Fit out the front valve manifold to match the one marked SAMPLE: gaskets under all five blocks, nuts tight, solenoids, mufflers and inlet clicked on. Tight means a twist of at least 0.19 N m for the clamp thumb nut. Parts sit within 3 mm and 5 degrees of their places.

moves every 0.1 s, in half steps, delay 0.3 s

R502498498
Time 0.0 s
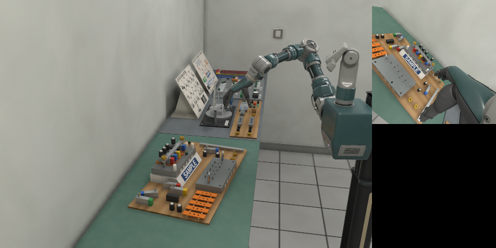C522 R561658698501600500400501505096t515488623i521606624m504606625r487607622l472604602e651602747

hold
Ri501500500r500489501l500498501
R502500496i502500500m501500500r500458494l502476507
Ri502500500m502500500r502437467l506446496
Rm502500500r503450448l507439468
Rl505462455
Rl501489465
Rl500500486
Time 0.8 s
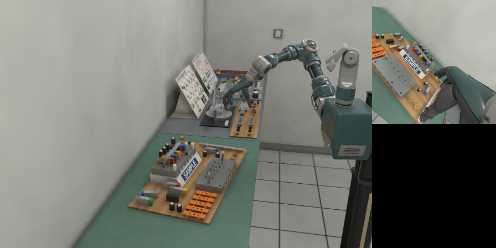C522 R561658698501600500400501505096t515488623i523605624m505606625r488562613l474576609e651602747

Rr500501495l501500495
R502494498l501501497
R502486498r500500498l501501499e502490502
R502472496r500500499l500501499e500476502
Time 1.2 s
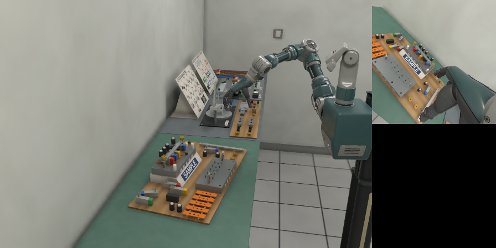C522 R561658698501600500400501505096t515488623i523606624m506606625r490539571l478538563e651602747

R502460496e500466504
R502452496e502460502
R502448498e504458502
R502448498e502460502
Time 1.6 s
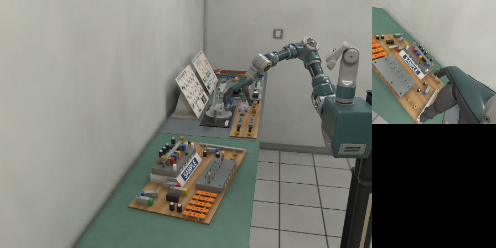C522 R561655698501600500400501505096t515488623i523606624m506606625r490540567l479539561e651599747

R502454498e502462502
R502462498e500464502
R502462496e500464504
R502458496e500462504
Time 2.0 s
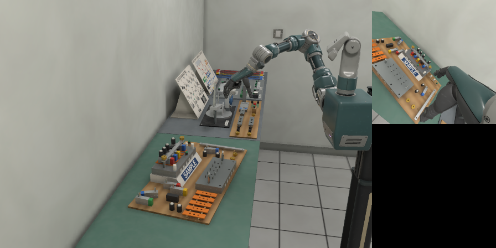C522 R561644698501600500400501505096t515488623i523606624m506606625r490540566l479539560e651589747

R502454496e502460502
R502456498e502462502
R502460498e500464504
R502458498e500462504
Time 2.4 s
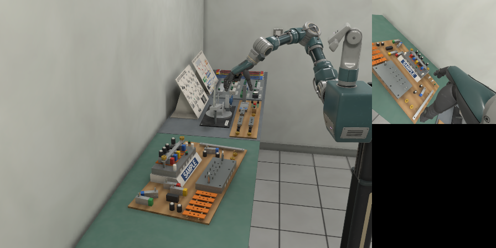C522 R561635698501600500400501505096t515488623i523606624m506606625r490540566l479539560e651580747

R502456496e500460502
R502458496e502460502
R502466496e500464504
R502476496e499472506
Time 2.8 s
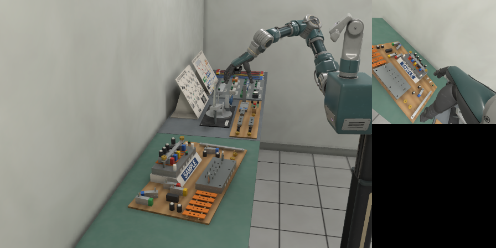C522 R561627698501600500400501505096t515488623i523606624m506606625r490540566l479539560e651571747

hold
R502498498
hold
hold
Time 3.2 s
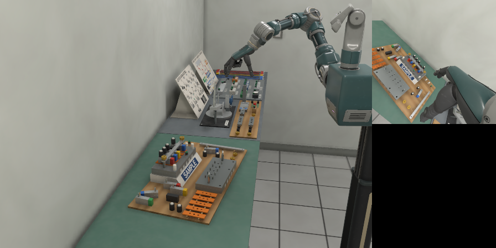C522 R561619698501600500400501505096t515488623i523606624m506606625r490540566l479539560e651563747

hold
B500500502
B501500509
B503499520
B505498532
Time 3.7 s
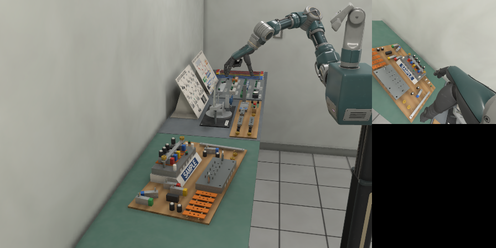C522 R561619698501600500400501505096t515488623i523606624m506606625r490540566l479539560e651563747

B506498542
B508498550
B509498558
B510497565
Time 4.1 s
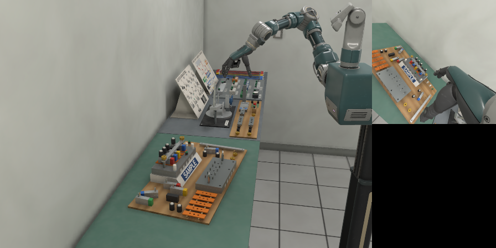C522 R558619693501600500400501501096t515488623i523606624m506606625r490540566l479539560e644562746

B510497570
B511497574
B512497578
B512497580
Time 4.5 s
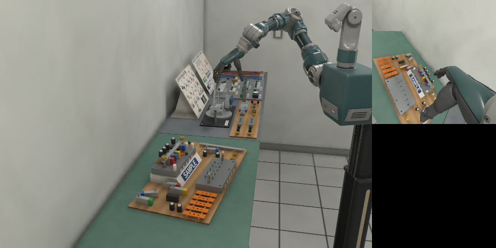C522 R546619672501600500402501482096t515488623i523606624m506606625r490540566l479539560e622562740

B512497580
B512497578
B511497576
B510497571
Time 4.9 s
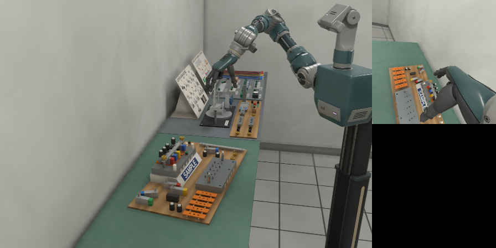C522 R536619642501600501408501460096t515488623i523606624m506606625r490540566l479539560e595562726

B510498566
B509498559
B508498551
B506498542
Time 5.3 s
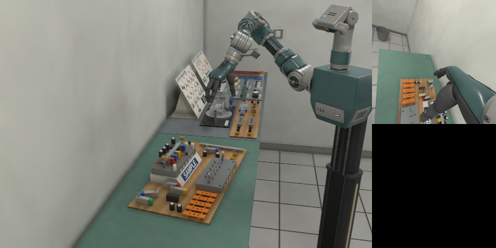C522 R534619612501600501420501440096t515488623i523606624m506606625r490540566l479539560e573562707

B505498533
B503499523
B501499512
hold
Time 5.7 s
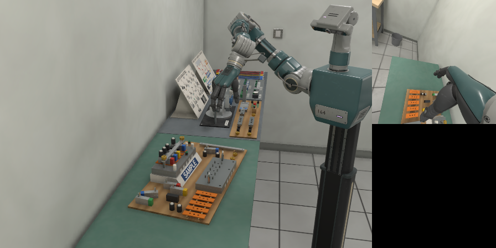C522 R537619592500600501429501429096t515488623i523606624m506606625r490540566l479539560e560562691

hold
hold
hold
hold
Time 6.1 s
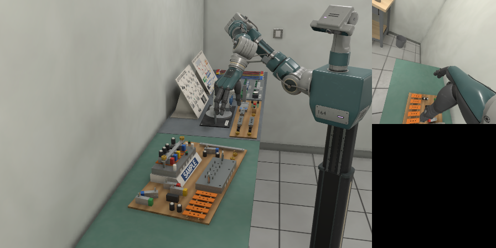C522 R538619585500600501434501425096t515488623i523606624m506606625r490540566l479539560e557563686

hold
hold
hold
R502500502
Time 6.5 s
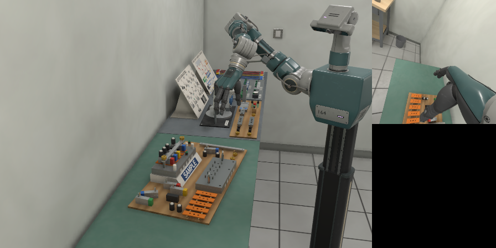C522 R538619585500600501434501425096t515488623i523606624m506606625r490540566l479539560e557562686

R495502508500504500500
R484506518500510500500
R470514533502514500500e489530525
R459522548502520500500e484546534
R449532559502528500500e484556540
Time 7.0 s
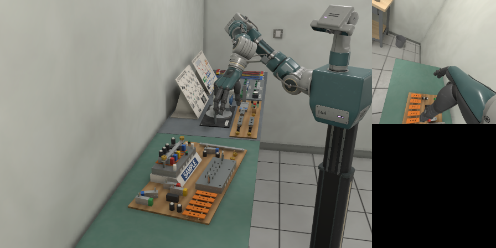C522 R538619586500600501433501426096t515488623i523606624m506606625r490540566l479539560e557563687

R446540569504532502500e485564545
R446550575504536502500e485576547
R447562579504540500500e485588545
R451572579504542498500e487596543
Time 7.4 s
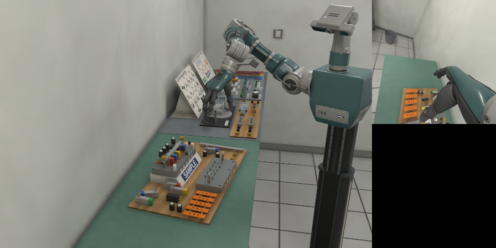C522 R530623594501600501424501435096t515488623i523606624m506606625r490540566l479539560e554571693

R460580576504542498500e488608535
R471588567504542498500e489616525
R482592556504542500500
R493592544504542500500
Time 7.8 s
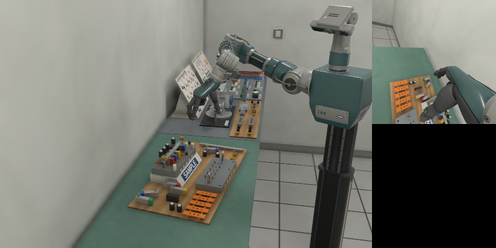C522 R516636612502600503408503462096t515488623i523606624m506606625r490540566l479539560e551589703

R503590528504540500500e498618496
R512582515502536502500e502620484
R520574500502532502500e503610476
R525566495502528502500e505596468
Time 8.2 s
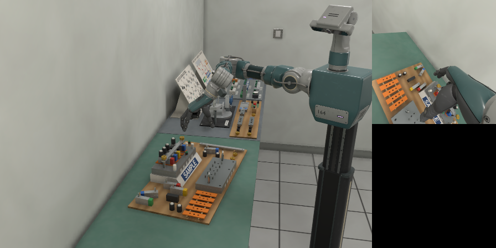C522 R510656625504600503400504492096t515488623i523606624m506606625r490540566l479539560e549614707

R530554487500526504500e508586467
R530544483498522504500e510574467
R528534481498518504500e509560469
R524524482500514504500e507546473
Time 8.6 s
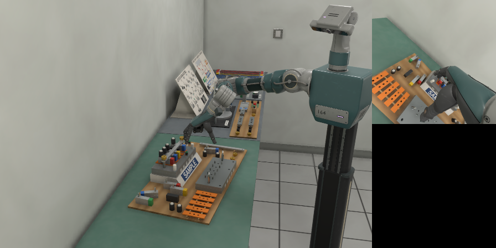C522 R513672626504600503402503517096t515488623i523606624m506606625r490540566l479539560e550638701

R520516486500510504500e506532479
R515510490500506502500
hold
R504500498
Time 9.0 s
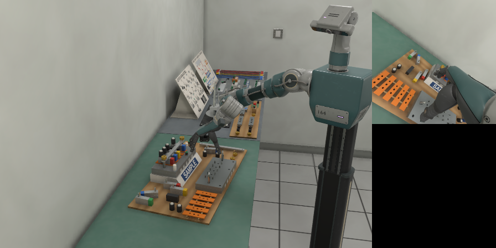C522 R518679623501600500405501530096t515488623i523606624m506606625r490540566l479539560e552652694

hold
hold
hold
hold
hold
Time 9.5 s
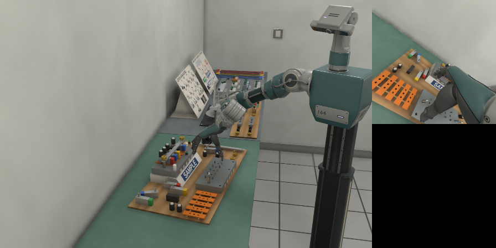C522 R520681621500600500406500534096t515488623i523606624m506606625r490540566l479539560e552655692

R506496501
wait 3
R502494498e495486506
R502496498e491478507
R502522496500502500500e491474513
R500554496e499488510
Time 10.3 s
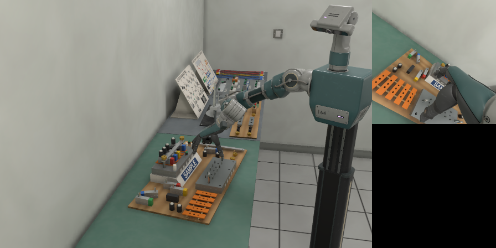C522 R520681621500600500406500534096t515488623i523606624m506606625r490540566l479539560e552655692

R498582498498502502500e513510511
R502600498e521526508
R504606500e524532505
R504604500e524534501
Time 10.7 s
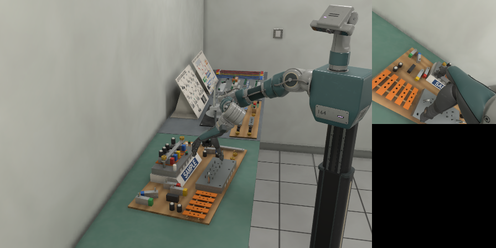C522 R520686621500600501406500534096t515488623i523606624m506606625r490540566l479539560e551651693

R504596500e523532496
R504582500e519526494
R504562500
R504542500
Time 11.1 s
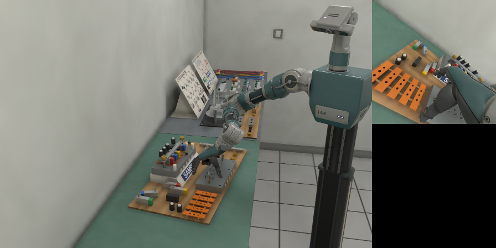C522 R519709620500600500406500535096t515488623i523606624m506606625r490540566l479539560e555659694

R502522500
hold
hold
hold
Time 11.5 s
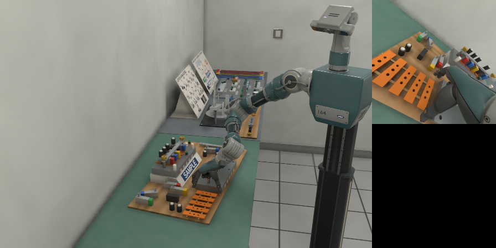C522 R519723620500600499406500535096t515488623i523606624m506606625r490540566l479539560e559664693

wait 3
R502510500502500500500
R500522500
R500524500
R502518500500500500500
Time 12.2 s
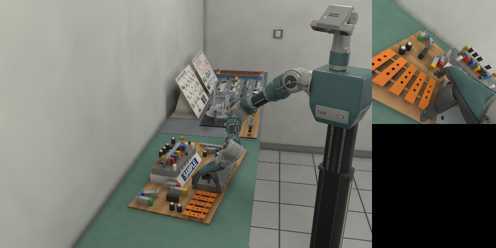C522 R519724620500600499406500535096t515488623i523606624m506606625r490540566l479539560e559664693

R504510500
hold
hold
Rt500503501i500494501m500497500
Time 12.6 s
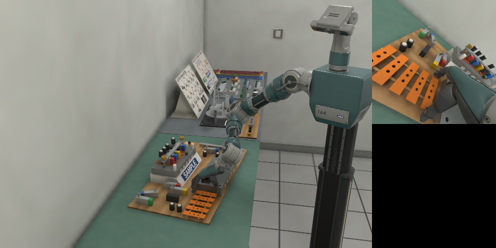C522 R519729620500600500406500535096t515488623i523606624m506606625r490540566l479539560e560666692

Rt500505501i500492501m500495500
Rm500495500
Rt500505501m500495500
Rt500505501m500499500
Rt500510502i500495501m500497500r500500498l500500498
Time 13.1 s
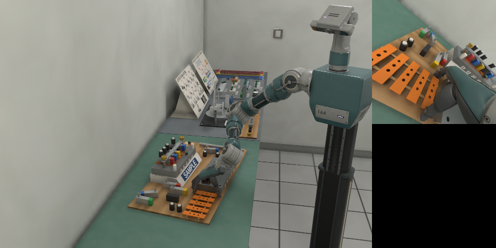C522 R519729620500600500406500535096t515490624i523600625m506604625r490540566l479539560e560666692

Rt500515503i500491502m500495501r500500497
Rm500494501r500500497l501500497
Rt501515502i499489501m500493500r500500497
R502496500m500493500r500500497l501501497
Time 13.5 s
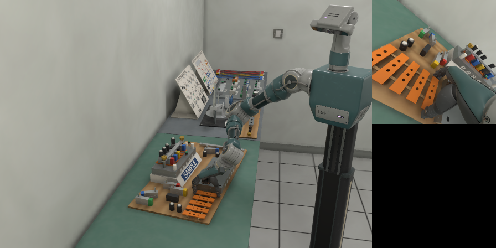C522 R519729620500600500406500535091t515494624i523599625m506600625r490540566l479539560e560666692

R502492500r500500497
R502486498t501516502i500491501m500495500r500500497l500500498
R504488498t500509500m500497500r500500497l500500498
R502490500t500501499i501501500l500500498
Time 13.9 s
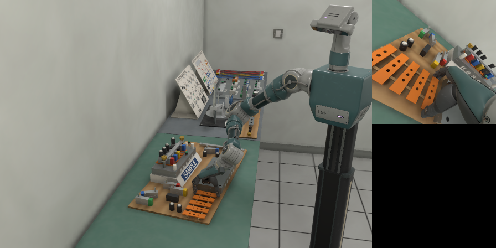C522 R519729620500600500406500535089t515494625i523597625m506598625r490540562l479539556e560666692

Rt499494499i500506500m500501500r500501498l500501498
R504498500t499487499i500509500m500505500r500500506l500499505
Ri500507499
Rt500493499i500503499
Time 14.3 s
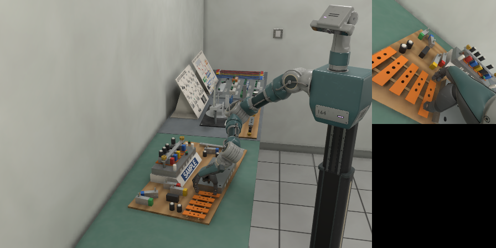C522 R519726620500600500406500535067t516509626i523589626m506593626r491540559l479540553e560665692

Rr499500503l500500503
Rt500497500i500502500m500502500
R506496499500498500500t500492499i500507500m500508500
R510494497500496500500t500493498i500507499m500508500
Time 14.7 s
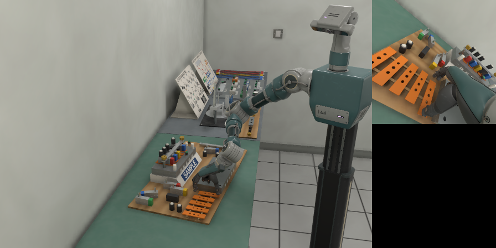C522 R519726620500600500406500535086t515497625i524598625m506598626r491540564l479539558e560665692

R514494498500494500500
R517496496500494500500
R512500497500496502500
R506504499
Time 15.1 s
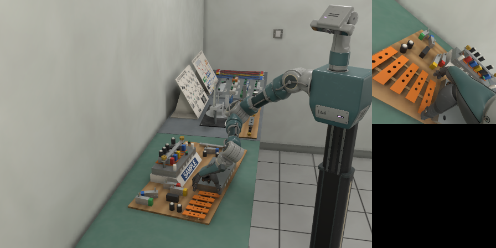C522 R520726620500600500406500534096t515490624i524604625m506604626r490540566l479539560e560665692

R504510498
R502514500
R502516500
R504516500
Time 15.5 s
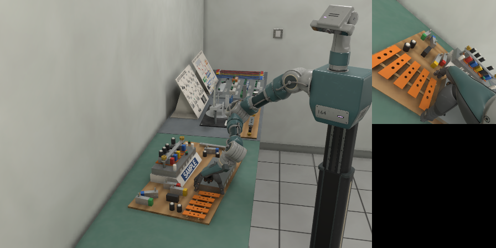C522 R522726619499600500405499531096t515488623i524606624m506606626r490540566l479539560e560665693

R504514500
R502512500
hold
R504506500
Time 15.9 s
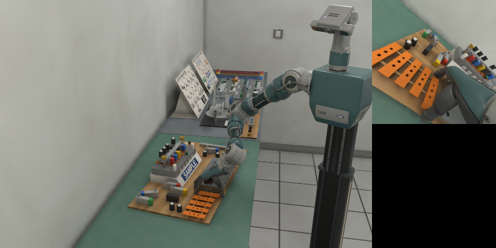C522 R522730619500600500405500531096t515488623i524606624m506606626r490540566l479539560e561667692

hold
Rm501501500
hold
hold
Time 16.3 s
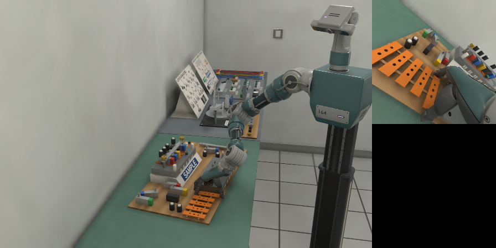C522 R522731619498600500405498531096t515488623i524606624m506606625r490540566l479539560e561667692

hold
hold
hold
hold
Rm500501501
hold
hold
hold
Rm501501501
hold
hold
hold
hold
Rm501501500
hold
hold
hold
Rm500502500
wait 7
R500498500500498498500
R500494502500498500500m501501499
R500494500
Rm500499500
Rt500506502i500494501m499496501
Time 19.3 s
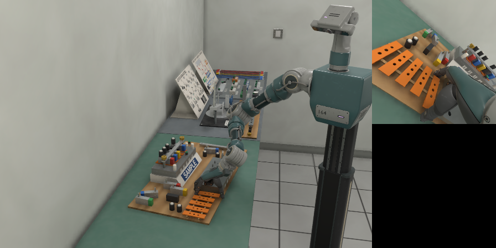C522 R522730619498600501405498531096t515488623i524606624m506607626r490540566l479539560e561667692

Rm499494501
hold
Rt500501500m500496500
Rt500505501i500497501m501500500l500500499
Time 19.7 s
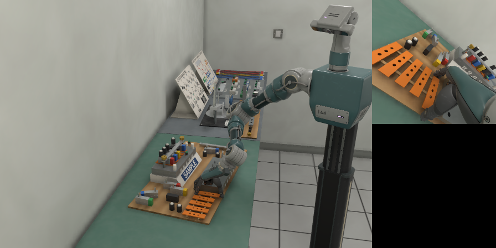C522 R522730619498600501405498530096t515489623i523604625m507606625r490540566l479539560e561667692

Rt500508502i500495501m500499500r500500497l501500497
R504498500
R504494500t501508501i500495501m500498500r500500497l501501497
R502492500r500500497l501500497
R502490500t501507501i499494501l500500498
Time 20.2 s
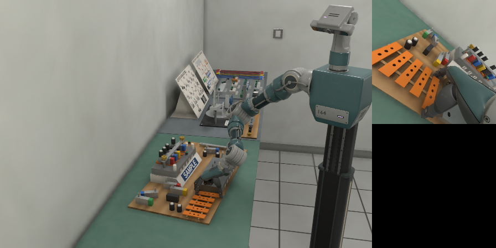C522 R522730619498600500405498530092t515494625i524600625m507601626r490540565l479539559e561667692

R502490500t500506501r500500497l500500498
hold
R504496500i500496501r500501498l500501498
Rt500506501
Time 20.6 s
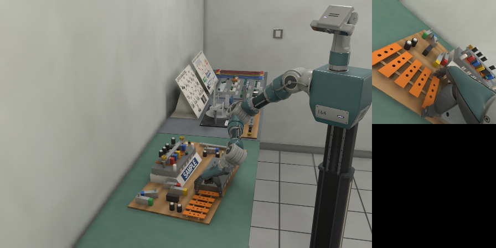C522 R522729619498600500405498530091t515495625i524600625m507601626r490540562l479539555e561666692

Rt500505501m500499500r500502499l500501499
R502496500l500501500
R502476500r500501500
R502452500
